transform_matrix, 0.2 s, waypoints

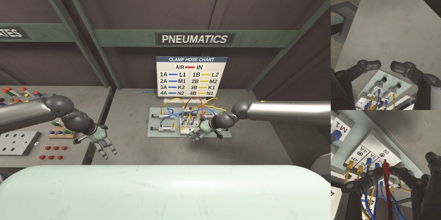R 403 -210 155, 20 27 -94, -77 64 2, 8, tips 0 -13 144, 23 77 145, 0 12 145, -23 78 145. L 323 329 207, 3 -3 -100, 88 48 1, 15, tips 0 17 129, 23 -102 129, 0 -16 131, -23 -101 130. Base. Head 0 57. Camera 123 0 819, 54 0 -84, 0 -100 0
right matrix: -0.609 -0.767 0.205 0.403 -0.717 0.642 0.272 -0.210 -0.340 0.018 -0.940 0.155; gripper: 0.008; thumb: 0.000 -0.013 0.144; index: 0.023 0.077 0.145; middle: 0.000 0.012 0.145; ring: -0.023 0.078 0.145
left matrix: -0.476 0.879 0.035 0.323 0.878 0.477 -0.033 0.329 -0.046 0.015 -0.999 0.207; gripper: 0.015; thumb: 0.000 0.017 0.129; index: 0.023 -0.102 0.129; middle: 0.000 -0.016 0.131; ring: -0.023 -0.101 0.130
base: 0.000 0.000 0.000
head: 0.000 0.999

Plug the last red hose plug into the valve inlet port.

right matrix: -0.606 -0.766 0.213 0.435 -0.718 0.642 0.267 -0.185 -0.341 0.009 -0.940 0.107; gripper: 0.000; thumb: 0.000 0.015 0.128; index: 0.023 0.078 0.145; middle: 0.000 -0.029 0.117
left matrix: -0.433 0.901 -0.011 0.317 0.901 0.433 0.011 0.418 0.015 -0.006 -1.000 0.173; gripper: 0.016; thumb: 0.000 0.017 0.128; middle: 0.000 -0.017 0.131; ring: -0.023 -0.103 0.130
